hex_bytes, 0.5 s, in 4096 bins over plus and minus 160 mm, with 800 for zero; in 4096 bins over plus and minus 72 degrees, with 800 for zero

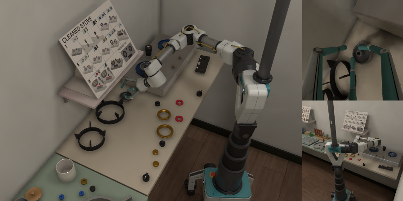R -165 1376 1471, -68 64 35, 57 77 -29, 40, tips 0 -27 199, 23 13 199, -23 13 199. Base. Camera 1434, 0 70 71, 100 0 0

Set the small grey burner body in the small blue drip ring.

80A8AE8967EB7FB805C52800800800800800800800800800800800800
